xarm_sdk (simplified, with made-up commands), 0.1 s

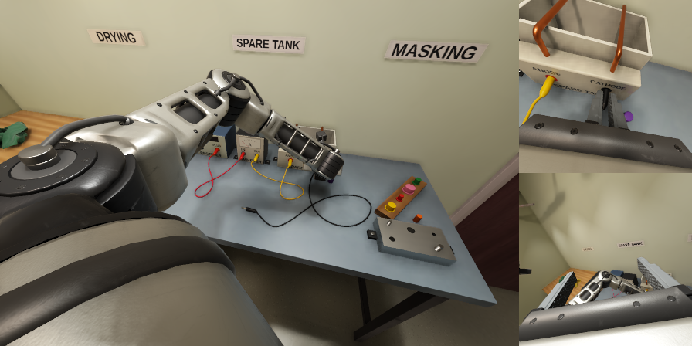R 292 101 578, 27 96 -7, 95 -27 -14, 110. L 594 340 52, 61 45 -65, 60 -80 0, 11. Base. Head 50 42. Camera 94 64 500, 48 57 -67, 77 -64 0
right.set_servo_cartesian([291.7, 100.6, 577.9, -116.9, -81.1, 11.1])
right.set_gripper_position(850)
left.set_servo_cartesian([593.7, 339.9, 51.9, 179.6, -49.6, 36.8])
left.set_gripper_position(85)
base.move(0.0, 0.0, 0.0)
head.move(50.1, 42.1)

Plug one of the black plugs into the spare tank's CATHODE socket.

right.set_servo_cartesian([291.1, 100.3, 578.0, -116.8, -81.1, 11.1])
left.set_servo_cartesian([593.1, 339.1, 53.0, 179.6, -49.6, 36.8])
left.set_gripper_position(201)
base.move(-0.1, 0.0, 0.0)
head.move(50.0, 42.0)
